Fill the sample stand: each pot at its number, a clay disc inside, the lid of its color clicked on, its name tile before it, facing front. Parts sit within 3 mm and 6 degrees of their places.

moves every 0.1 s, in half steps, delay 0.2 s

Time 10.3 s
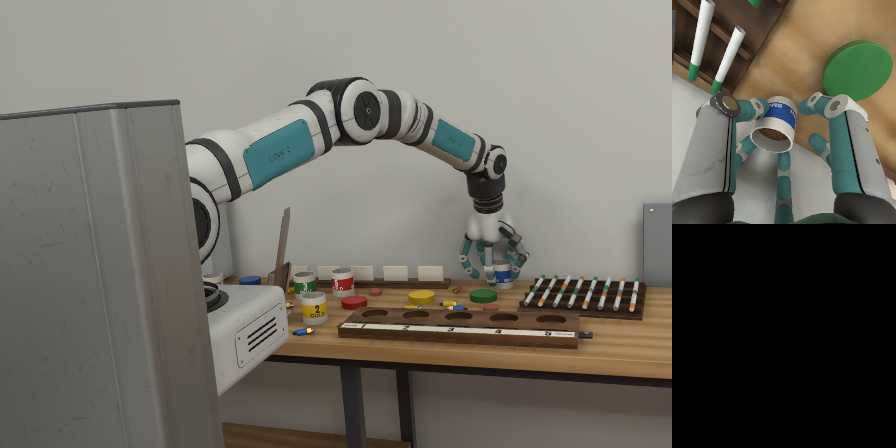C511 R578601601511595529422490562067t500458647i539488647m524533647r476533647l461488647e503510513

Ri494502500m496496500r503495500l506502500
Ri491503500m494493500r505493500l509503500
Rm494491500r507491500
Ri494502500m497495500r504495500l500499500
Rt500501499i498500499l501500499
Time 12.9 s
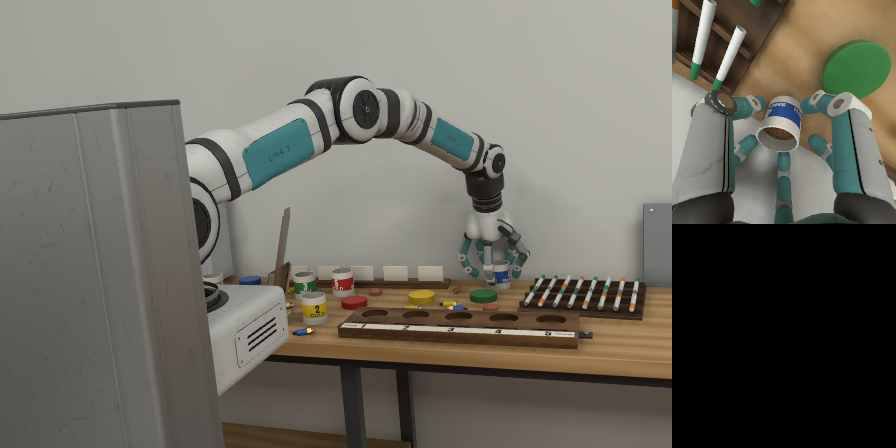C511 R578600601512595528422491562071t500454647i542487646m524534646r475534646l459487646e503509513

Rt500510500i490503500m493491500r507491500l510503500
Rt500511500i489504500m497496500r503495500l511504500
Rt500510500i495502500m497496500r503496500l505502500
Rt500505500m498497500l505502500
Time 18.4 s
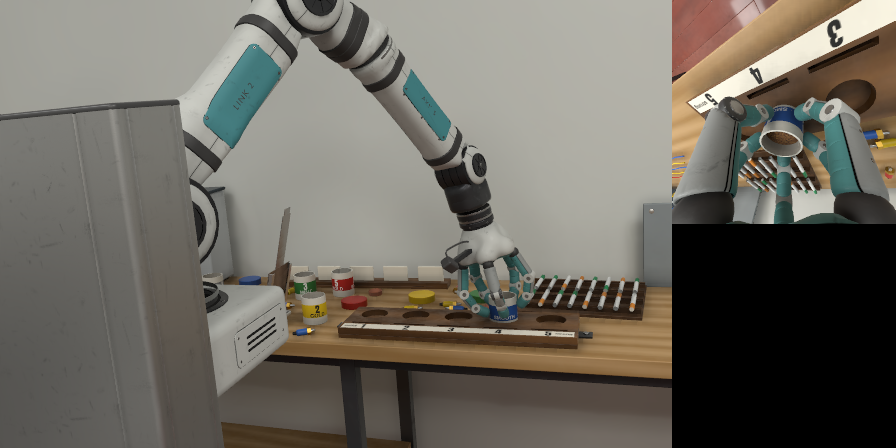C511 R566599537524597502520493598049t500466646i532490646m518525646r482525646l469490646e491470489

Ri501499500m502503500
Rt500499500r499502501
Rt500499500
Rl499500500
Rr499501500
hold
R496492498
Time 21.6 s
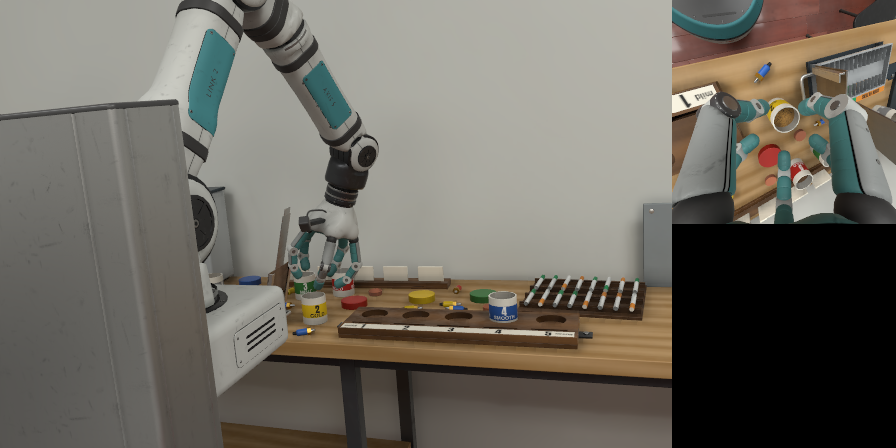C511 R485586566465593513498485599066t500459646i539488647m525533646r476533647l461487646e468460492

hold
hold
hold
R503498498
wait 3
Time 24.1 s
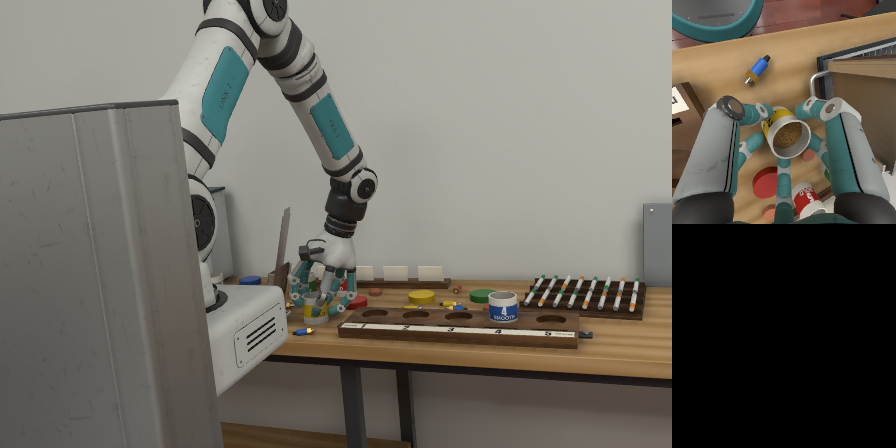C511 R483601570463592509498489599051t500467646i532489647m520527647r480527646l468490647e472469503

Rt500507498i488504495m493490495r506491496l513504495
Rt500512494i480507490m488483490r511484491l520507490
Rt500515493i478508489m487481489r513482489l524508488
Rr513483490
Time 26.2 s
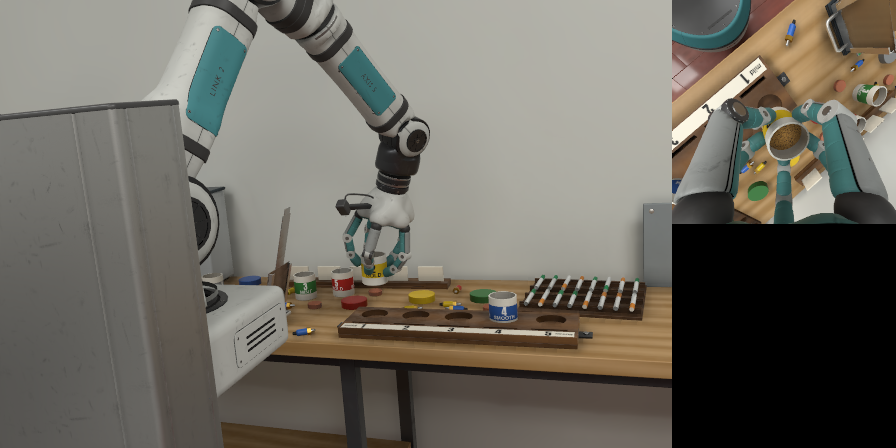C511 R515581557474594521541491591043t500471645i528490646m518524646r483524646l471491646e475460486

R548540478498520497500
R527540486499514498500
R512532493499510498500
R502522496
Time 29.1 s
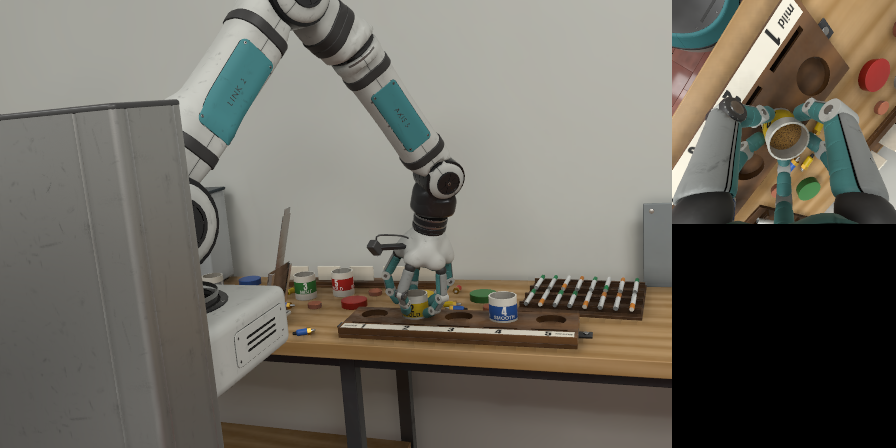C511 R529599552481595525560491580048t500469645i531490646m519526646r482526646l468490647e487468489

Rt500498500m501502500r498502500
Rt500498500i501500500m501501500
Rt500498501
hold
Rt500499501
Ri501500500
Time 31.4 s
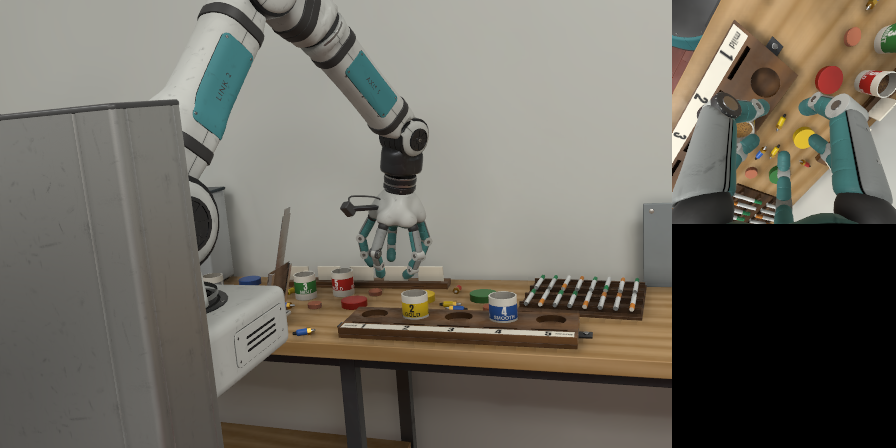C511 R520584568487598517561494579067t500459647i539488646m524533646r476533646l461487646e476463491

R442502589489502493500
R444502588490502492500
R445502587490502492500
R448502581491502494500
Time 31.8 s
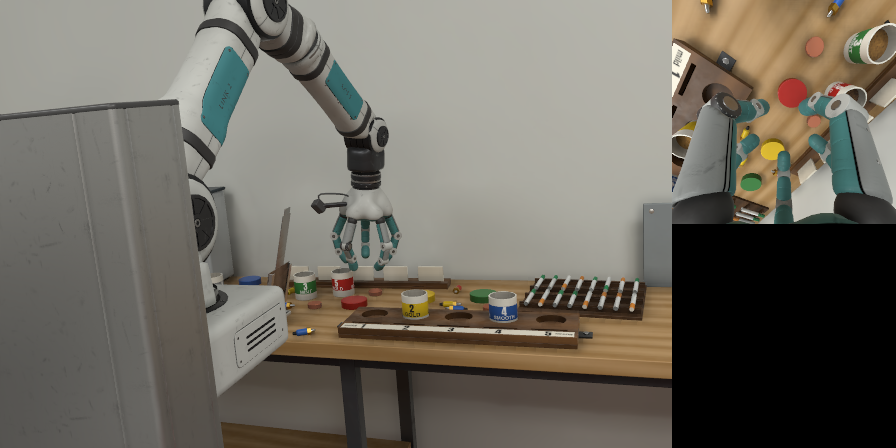C511 R508585587493599509562498579067t500459647i539488646m524533646r476533646l461487646e472469503

R455502572494502494500
R463500558495502496500
R470500544496502498500
R481498530499500498500
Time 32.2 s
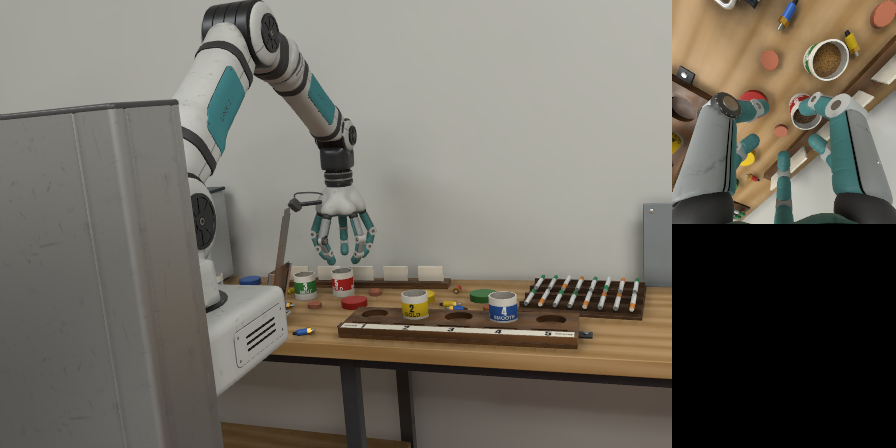C511 R497586605498600502563499578067t500459647i539488646m524533646r476533646l461487646e467478515

R490498518499500498500
R495498508
R498498504
hold
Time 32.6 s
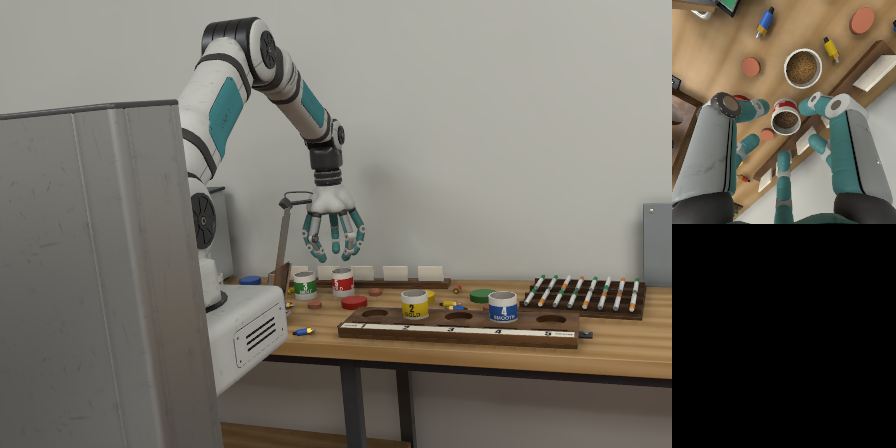C511 R493586611500600500563500577067t500459647i539488646m524533646r476533646l461487646e465484521

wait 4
R502498496
hold
R502498496
hold
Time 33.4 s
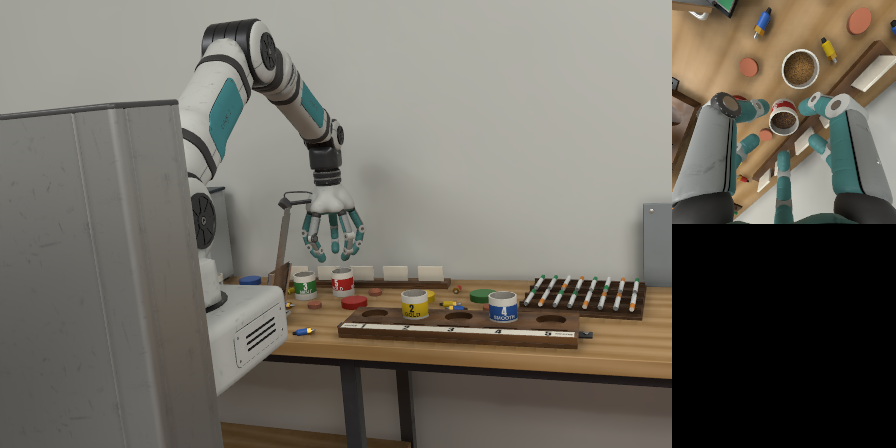C511 R493586611500600500563500577067t500459647i539488646m524533646r476533646l461487646e465484521

hold
R506504499t500502500i499500500m499499500r501499500l501500500
R509510499t500501500m500499500r500500501l500500501
R514524501t500505499i493502499m496494499r504495499l506502499
R517534501t500501500i499500500m500499500r500499500l501500500
R513540499t500502500i498500500m499499500r501498500l502501500
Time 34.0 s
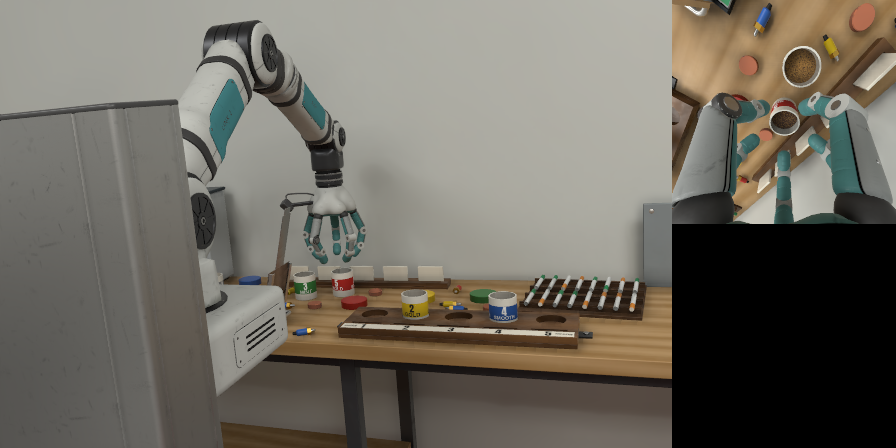C511 R494587611500600500563500577065t500460647i539488646m524533646r476533646l461487646e466485522

R506540499t500500501i501500501
R501530497
R501518497
R501506497
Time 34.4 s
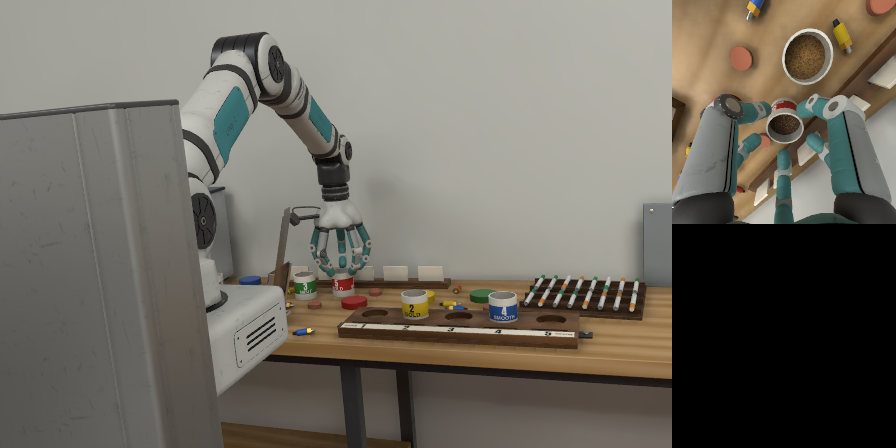C511 R496596612500600500563500577060t500462647i536488646m523531646r477531646l464488646e468490524

hold
Rt500500499
Rt500505499i496501499m498498500r502498500l503501500
Rt500506499i495501499m496495500r504495500l506502500
R501500497t500505500i495501500m495493500r503496500l505501500
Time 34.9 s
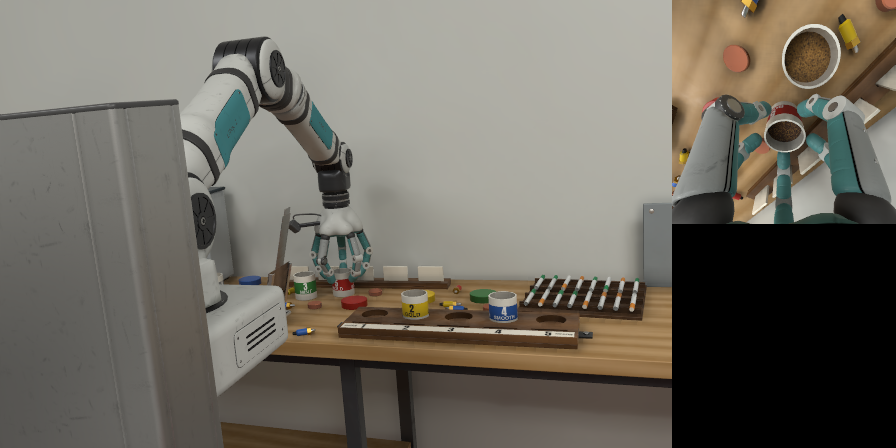C511 R496599612500600500563500577060t500462647i537488647m523531646r477530646l464488647e468491525

Rt500504500i496501500m498497500r503496500l505501500
Rt500504500i496501500m498496500r503496500l505502500
Ri496502500m498497500
Rt500502499i497501499m498497499r502498499l503501499
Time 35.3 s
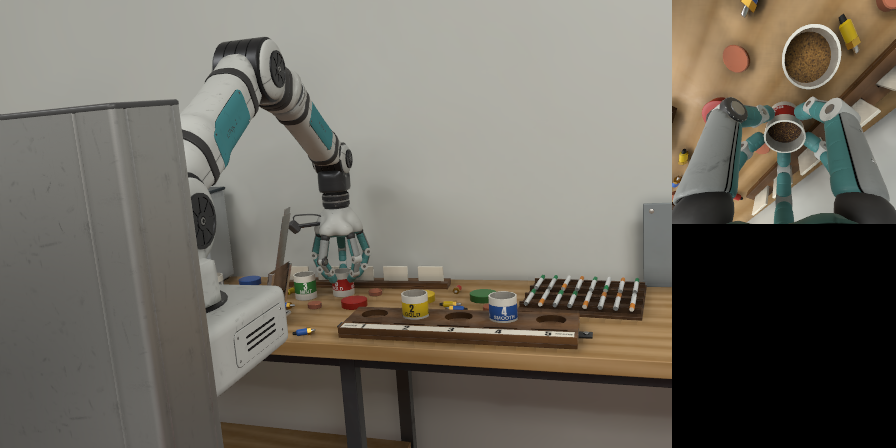C511 R496599612500600500563500577048t500468646i532490646m519526646r481526646l469490647e468491525

Rt500508497i489504496m493490495r507491495l511503495
Rt500514494i482506491m488484491r512484491l518506491
Rt500515493i479507489m487482489r513482489l520507489
hold
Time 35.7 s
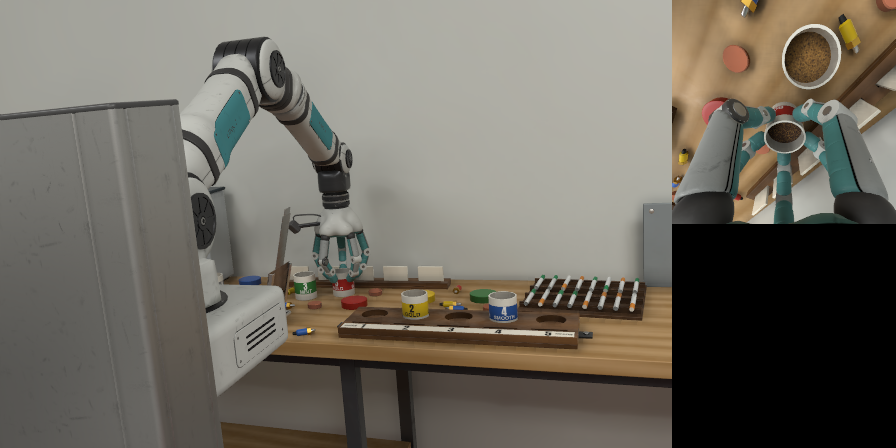C511 R496599612500600500563500577044t500470646i529490646m518525646r482524646l472491646e468491525

Ri481506490r512483490
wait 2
R501488497
R502478496
R504462495502498499500
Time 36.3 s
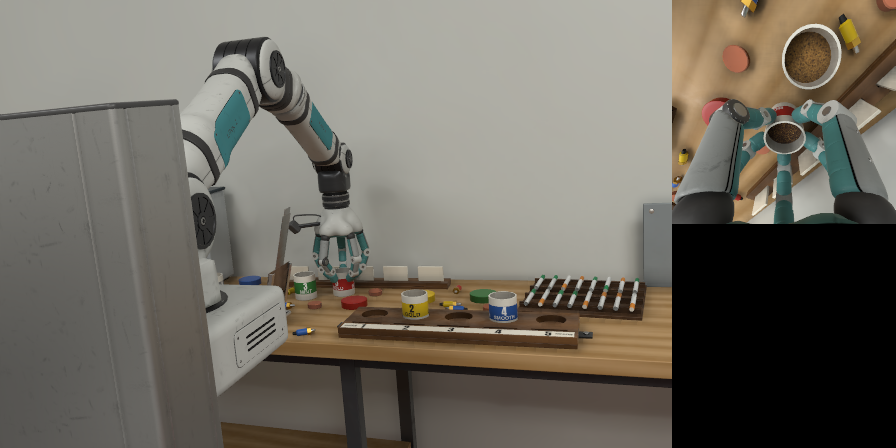C511 R496599612500600500563500577042t500471646i528491645m517524646r483523646l473491646e468491525

R505446492
R516434483500498500500
R530434472498496501500
R546446460500494500500
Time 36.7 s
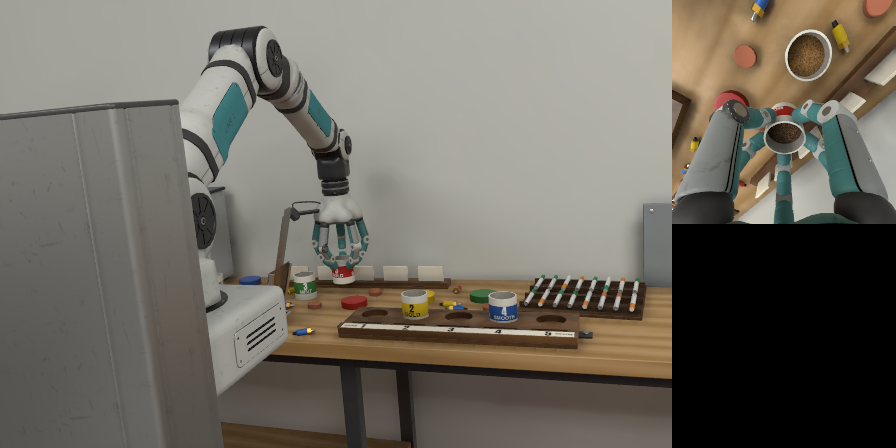C511 R497590611500600501563499578042t500471646i528491645m517524646r483523646l473491646e467487522

R559462447500494500500
R574478436500494500500
R581490429500494500500
R584496426500492500500
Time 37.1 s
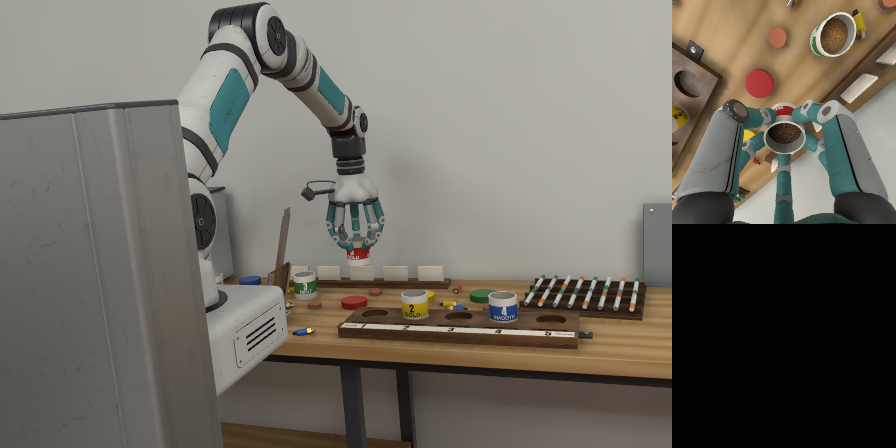C511 R508580602500600501559500581042t500471646i528491645m517524646r483523646l473491646e470479516

R584496426500492500500
R584496426500492500500
R584498426499492498500
R582496424499492498500
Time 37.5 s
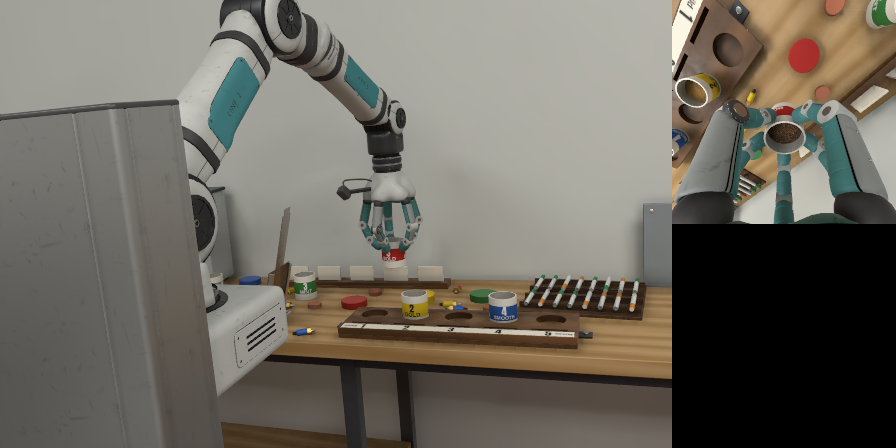C511 R526579586500600501555499584042t500471646i528491645m517524646r483523646l473491646e476475508

R580498423498492501500
R580498423500492500500
R580498423499490498500
R580496423499490498500
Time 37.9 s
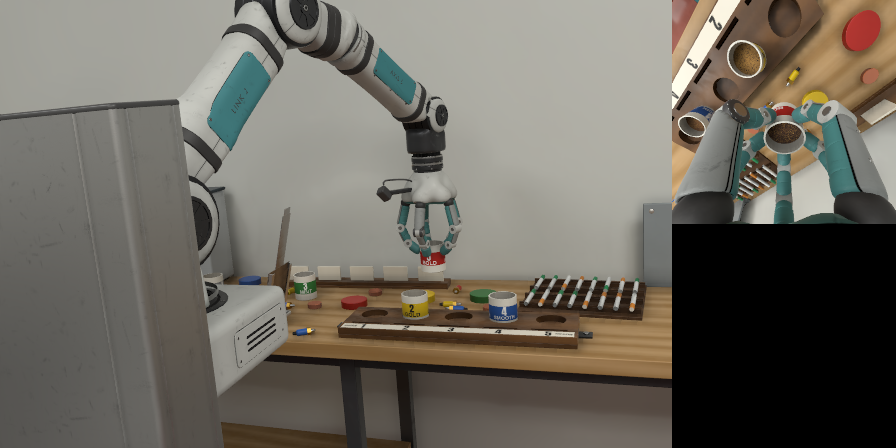C511 R544579570499600501549500587042t500471646i528491645m517524646r483523646l473491646e483473501

R579496422500492500500
R579496422500494500500
R577498423499492498500
R576500421499492498500
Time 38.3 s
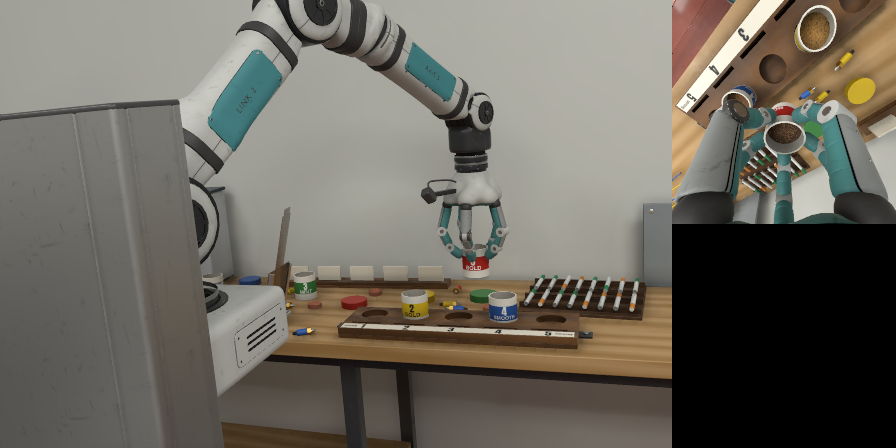C511 R561579554499600501543500590042t500471646i528491645m517524646r483523646l473491646e490473494

R574504422499494498500
R566514432500494500500
R554528443500494500500
R537540461i481506491m487483490r511483490l519506491
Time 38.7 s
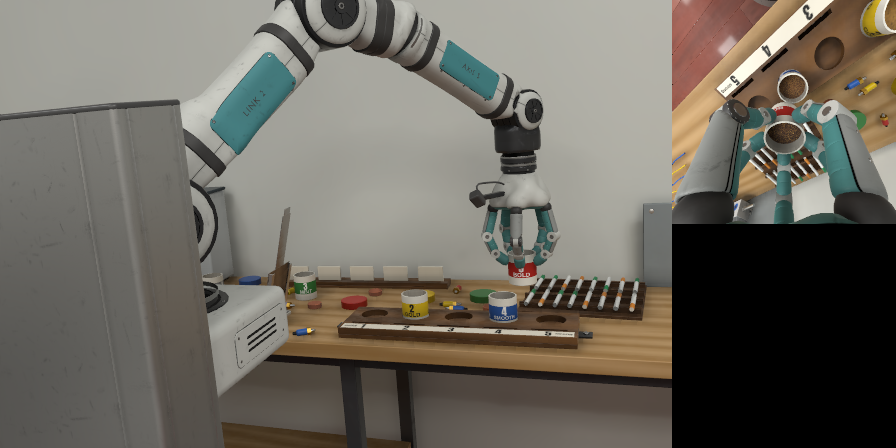C511 R578580537500600500538500592042t500471646i528491645m517524646r483523646l473491646e498475488

R521544478499498498500
R508536490
R500522496
R496512498
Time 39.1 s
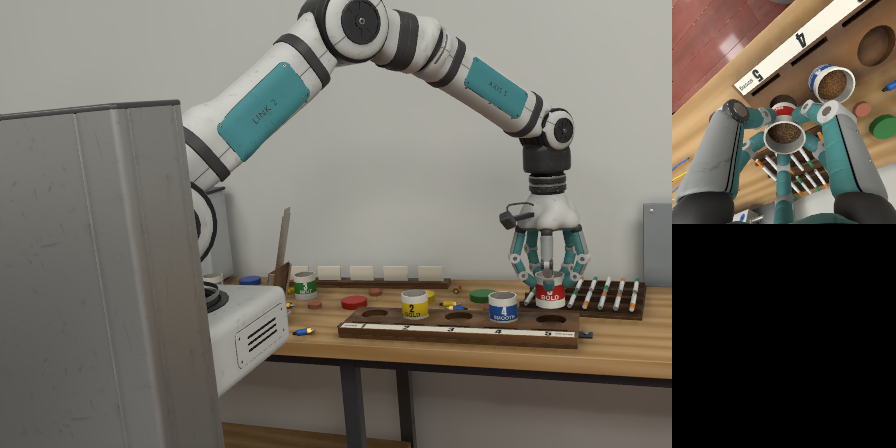C511 R586589530500600500536500593042t500471646i528491645m517524646r483523646l473491646e505481486

hold
R497500499
hold
hold
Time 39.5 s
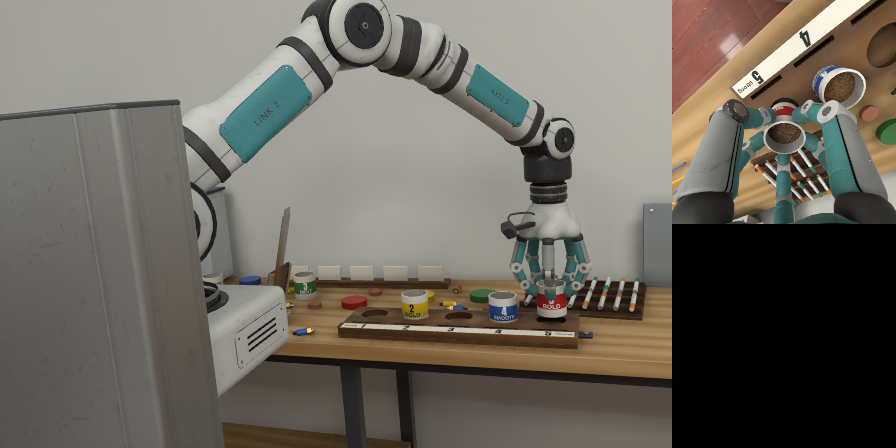C511 R586591530500600500536500593042t500471646i528491645m517524646r483523646l473491646e506482486

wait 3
R496496500
hold
hold
R497498499
hold
hold
R498502497500498500500
R498506497
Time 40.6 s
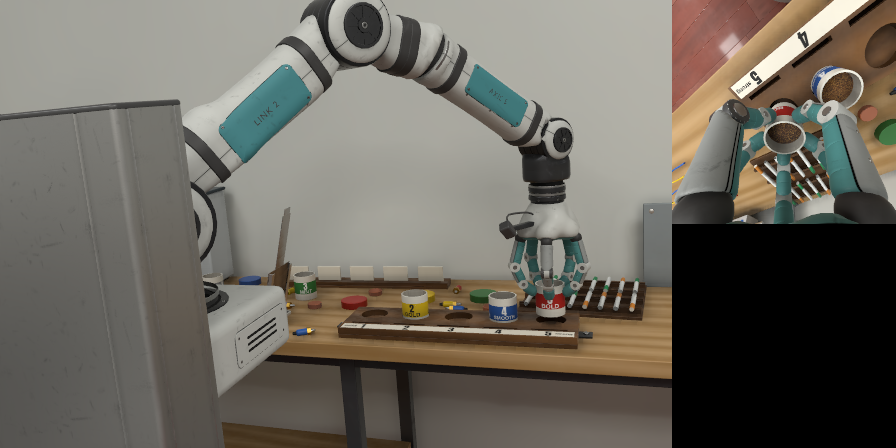C511 R585591530500600500536500593042t500471646i528491645m517524646r483523646l473491646e505482486

R497510499
R497508499
R499508498
R499508498
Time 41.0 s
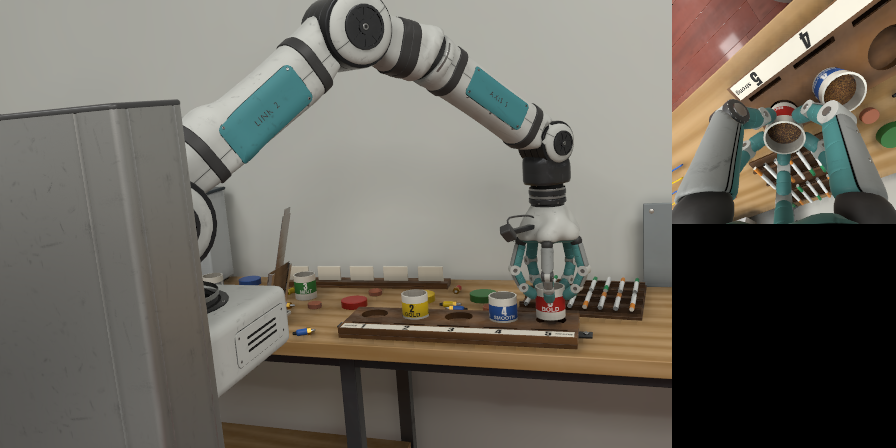C511 R585593530500600500535500594042t500471646i528491645m517524646r483523646l473491646e506483487

R499510498
R497508499
R497508499
R497504499
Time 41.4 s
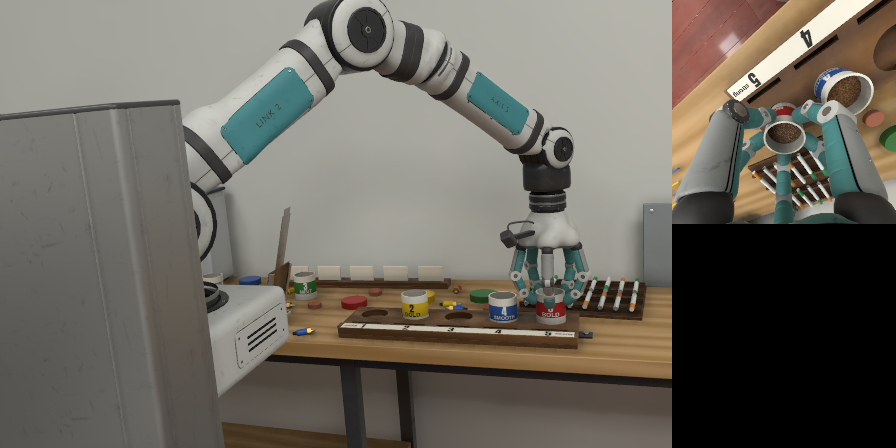C511 R585595530500600500535500594042t500471646i528491645m517524646r483523646l473491646e507484487

R497502499t500511495i486504494m491486493r509487494l515505494
Rt500504498i495501498m497495498r503495498l505502498
Rt500499500i501500500m500501500r500501500l500500499
R499498498l499500500
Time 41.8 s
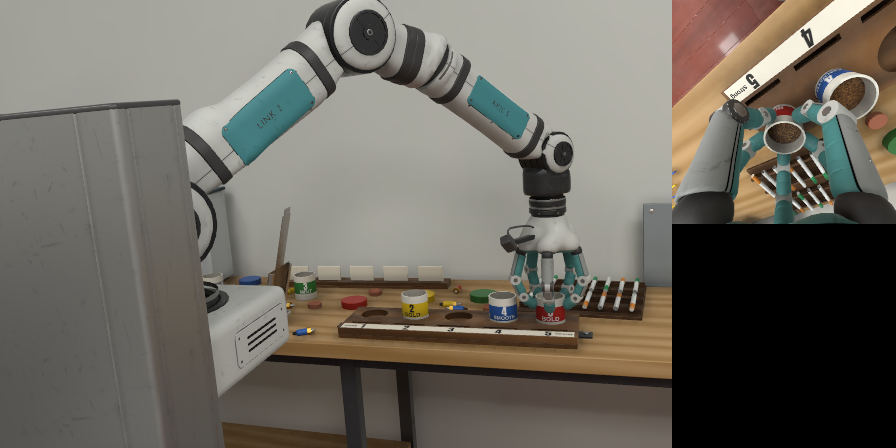C511 R585597530500600500535500594042t500471646i528491645m517524646r483523646l473491646e507484487

Rm500501500r500501500
Rt500499500i501500500r499500500l499500500
Rt500497500i502499500m501502500r498502500l498499500
Rt500494500i505498500m503504500r497504500l494498500
Rm504504500r497504500
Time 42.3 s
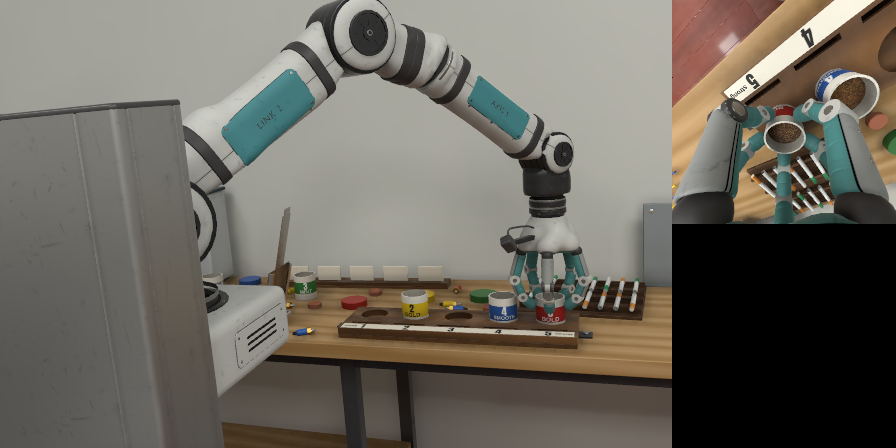C511 R585597530500600500535500594047t500469646i530490646m518526646r481525646l471490646e507484487

Rm503503500
hold
hold
hold
R497490499t500499500i501500500r500501500l499500500
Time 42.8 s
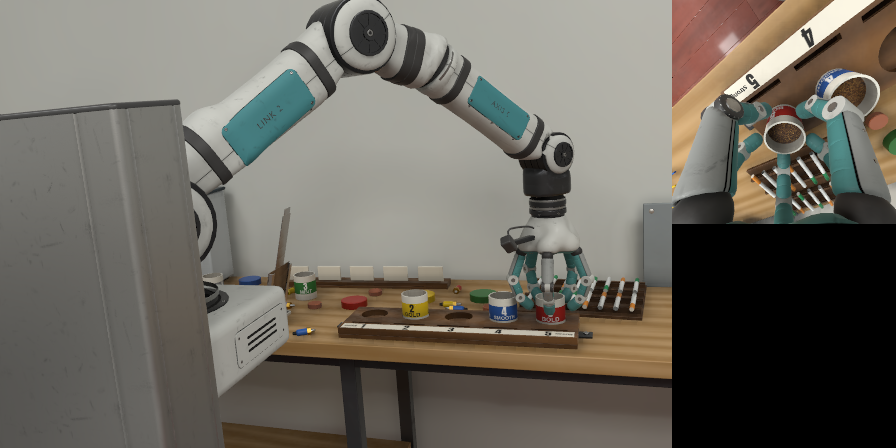C511 R585597530500600500535500594058t500463646i535489646m522530646r478529646l465489646e507485487

R497480499
R496462500
R490450503t500497500i503499500m502502500r498502500l498499500
R476442515t500496500m502503500r498503500l497499500
R457444526500498500500
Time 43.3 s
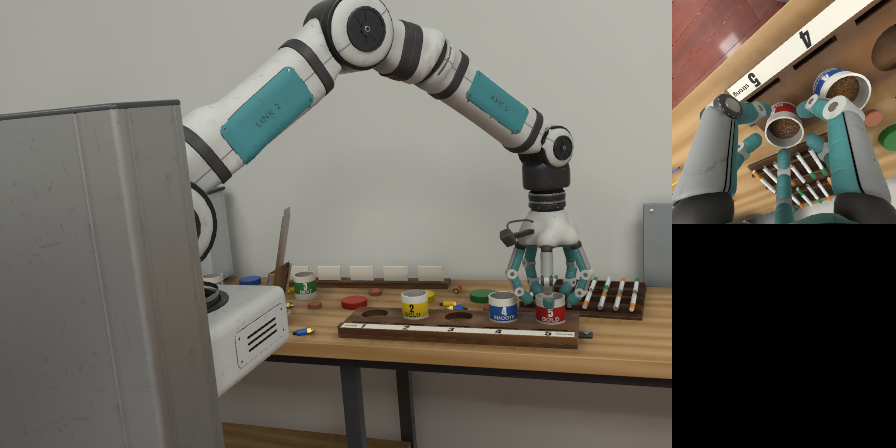C511 R585593530500600500535500594059t500463646i535489646m522530646r478530646l464488646e506483487

R439450542500496500500
R425458553
R416468558500496500500
R413474560
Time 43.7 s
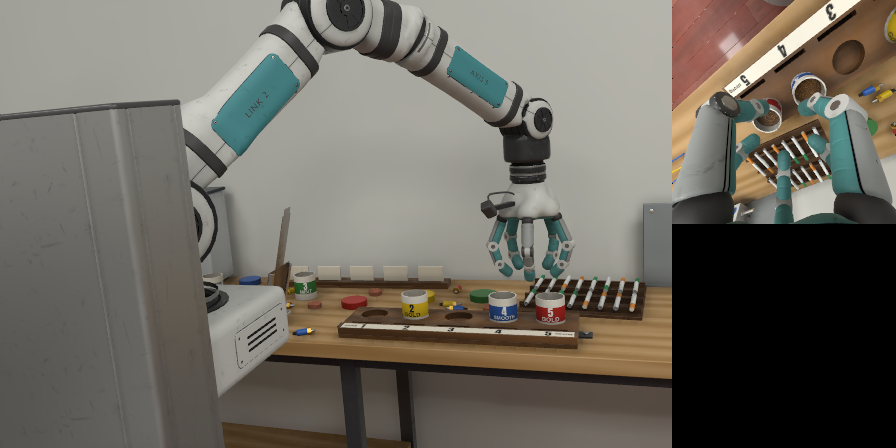C511 R577582536500600500534500594066t500459646i538488646m524533646r476533646l462488646e498475487

R411480561501496502500
R409484562501494502500
R409486562
R411486561500496500500
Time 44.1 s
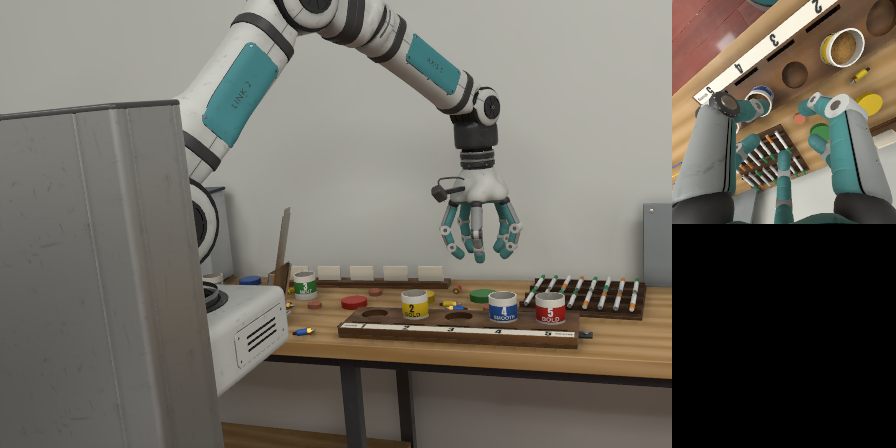C511 R558576549500600500531500595066t500459646i538488646m524533646r476533646l461487646e488469490

R411490561500494500500
R411492561501494502500
R411494561501496502500
R411492561501496502500
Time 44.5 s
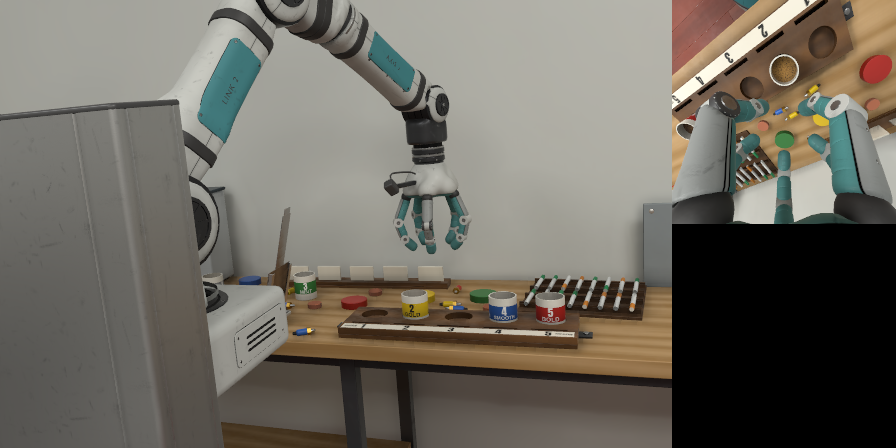C511 R539574563501600500528500596066t500459646i538488646m524533646r476533646l461487646e479466494

R411492561500494500500
R411494561500494500500
R411498561501496502500
R411498561501496502500
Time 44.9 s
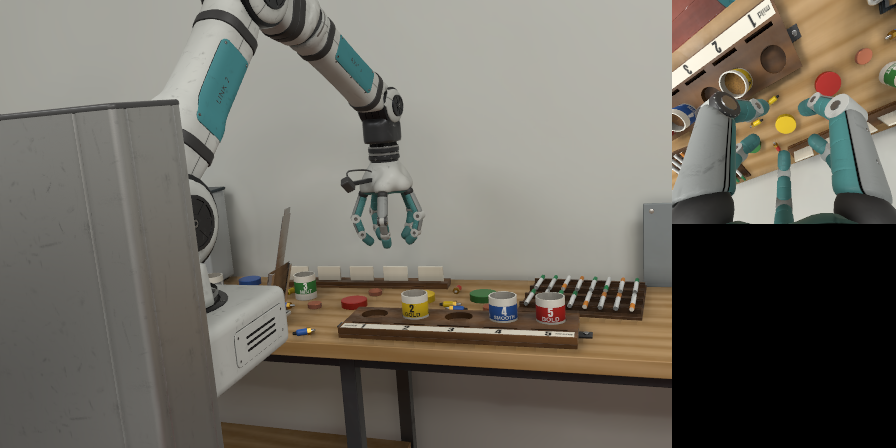C511 R519573577501600500524500597066t500459646i538488646m524533646r476533646l461487646e472465498

R413500560501496502500
R413502560501496502500
R414506562500496500500
R413512560500494500500
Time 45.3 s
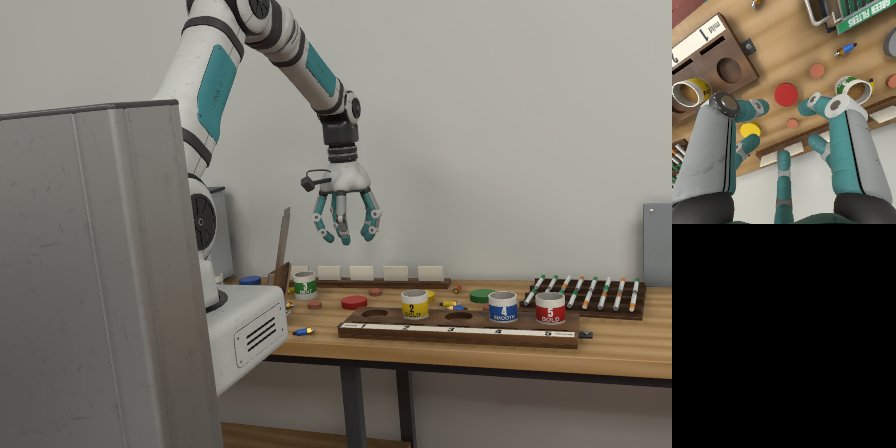C511 R500573591500600500521500598066t500459646i538488646m524533646r476533646l461487646e465468505

R420522553
R433530548503496501500
R451538535
R469540521
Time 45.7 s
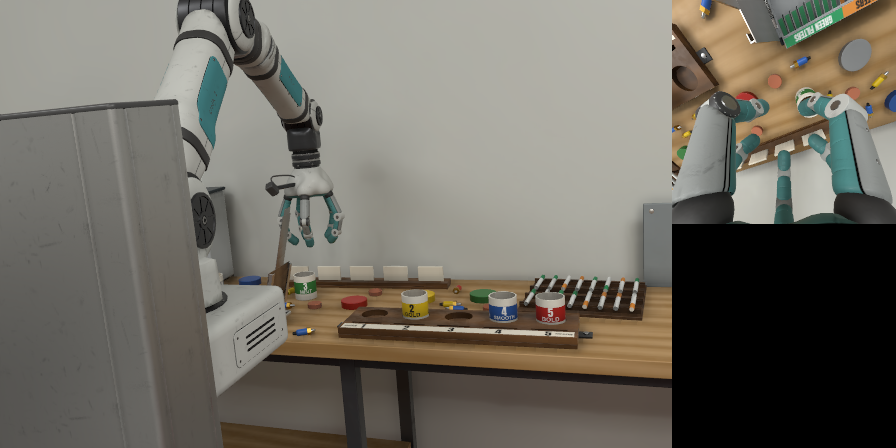C511 R481576604500600499518501598066t500459646i538488646m524533646r476533646l461487646e459473513

R485532509
R496522500
R501512497
R501504497
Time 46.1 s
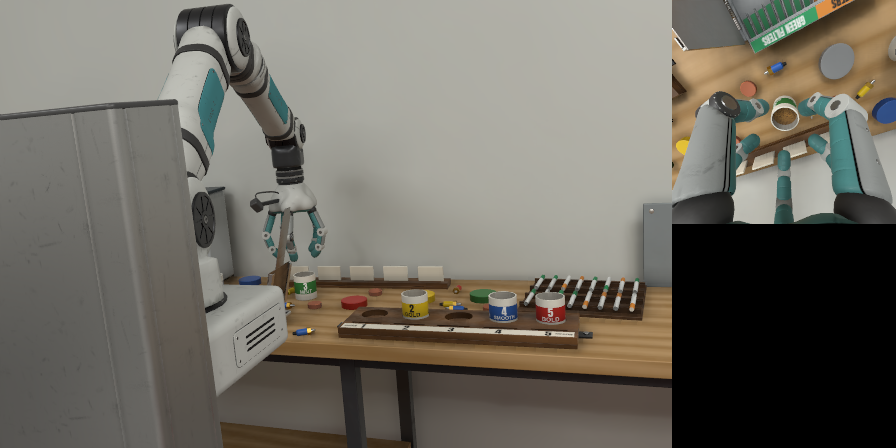C511 R473584610500600500517500599066t500459646i538488646m524533646r476533646l461487646e456479519

R501500497
hold
hold
hold
hold
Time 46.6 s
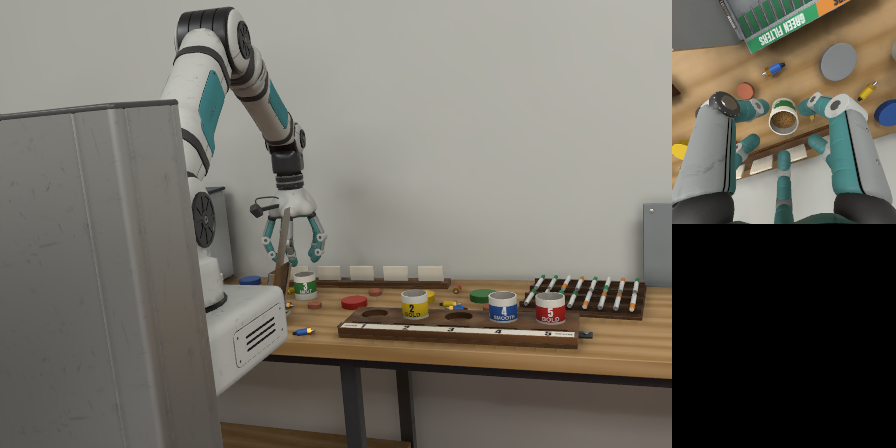C511 R473586610500600500517500599066t500459646i538488646m524533646r476533646l461487646e456479519

hold
R504498495
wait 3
R504504500500498500500t500502500i498501500m498498500r501498500l502501500
R507510503r502497500l503501500
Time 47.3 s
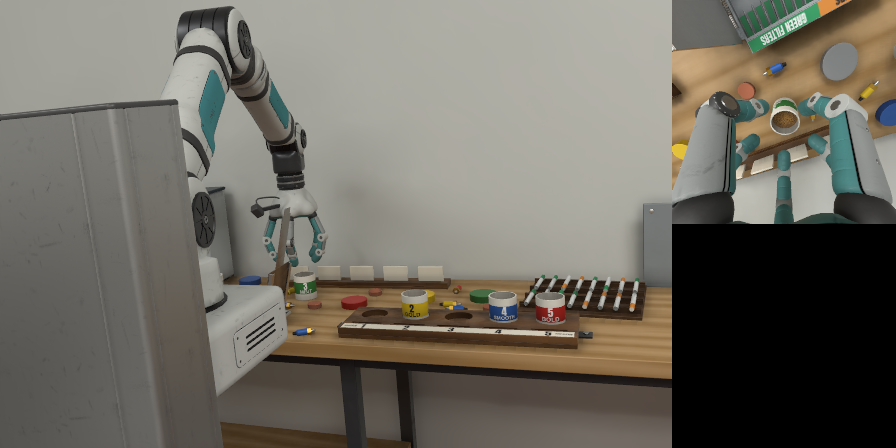C511 R473586610500600500517500599066t500459646i538488646m524533646r476533646l461487646e456479519

R511524507t500507498i490503497m494491497r506491497l510503497
R514534508t500501500i499500500m500499500r501499500l501500500
R510540505t500503500i496501499m498496499r503496499l504501499
R503540501t500499502i504499502m502503502r498503502l496499502
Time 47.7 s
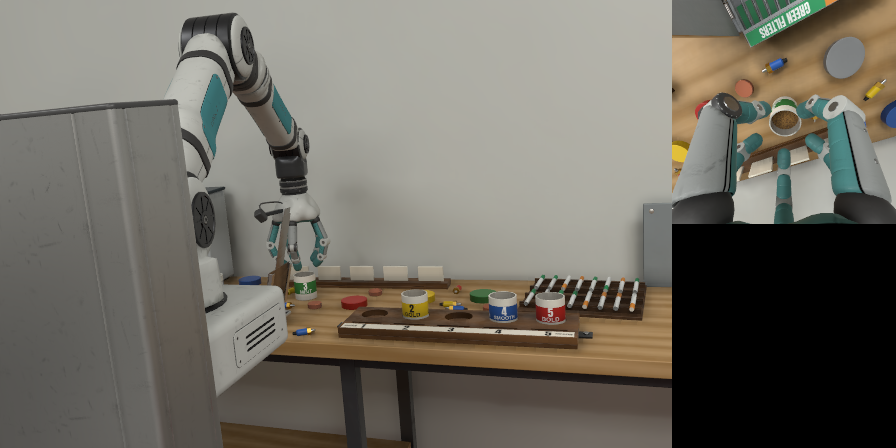C511 R475590611500600500516500599055t500463645i533489645m520528645r480528645l467489645e457481521

R501530497t500499501
R501516497r498503501l497499501
R501506497
hold
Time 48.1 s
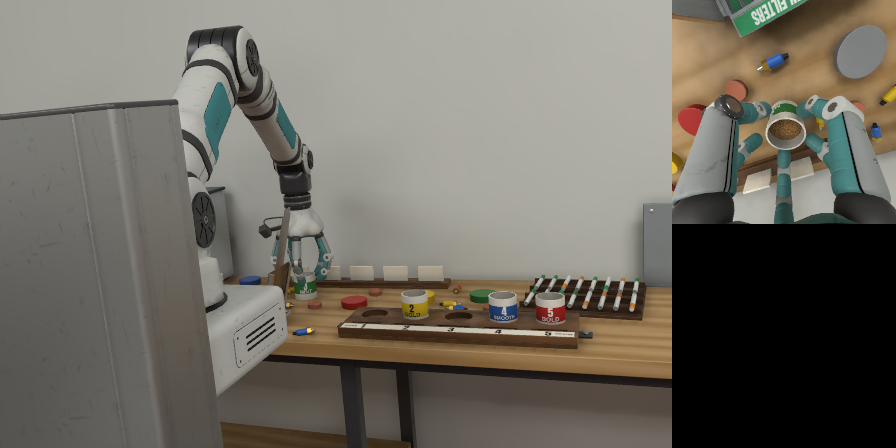C511 R476598612500600500516500599058t500462647i535489646m522530647r479530647l464489647e458486524

hold
Rt500502500i498500500m499498500r501498500l502501500
Rt500505500i495501500m497496500r503496500l505502500
Rt500505500m497496500r503496500
Rt500505500i495502500m497496500r503496500l505501500
